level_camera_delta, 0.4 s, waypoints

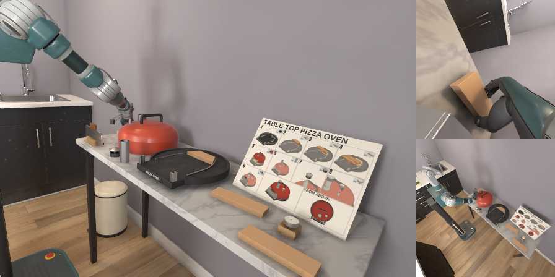R -450 394 1479, 39 82 42, -73 -1 69, 49, tips 16 14 125, 24 79 125, 7 78 125, -10 40 61, -21 40 55. Base. Camera 1284, 2 26 96, 100 -9 0

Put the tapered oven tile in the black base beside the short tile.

R482454481500500500487t499509499i499495500m499493499r500501496l500501497 B500500500
